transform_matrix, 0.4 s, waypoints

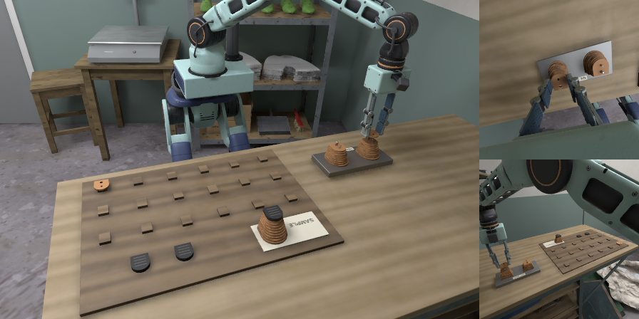R 584 346 927, 0 0 -100, 1 -100 0, 36. Base. Camera 1287 -323 1407, -78 29 -56, 33 94 2
matrix: 1.000 0.005 0.004 0.584 0.005 -1.000 0.000 0.346 0.004 0.000 -1.000 0.927; gripper: 0.036
base: 0.000 0.000 0.000

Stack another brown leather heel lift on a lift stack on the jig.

matrix: 1.000 0.004 0.001 0.584 0.004 -1.000 0.011 0.348 0.001 -0.011 -1.000 0.924; gripper: 0.028
